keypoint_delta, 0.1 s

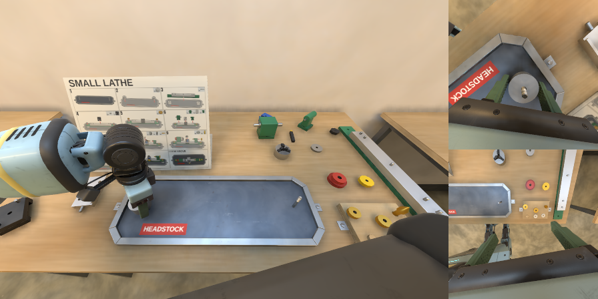R 334 81 162, 0 100 0, 98 0 22, 110. L -240 419 186, -19 97 -15, -64 -1 77, 59. Base. Head -13 46. Camera 440, 0 72 69, 100 0 0

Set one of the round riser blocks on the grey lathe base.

R500500500 L500500499495500507504501497
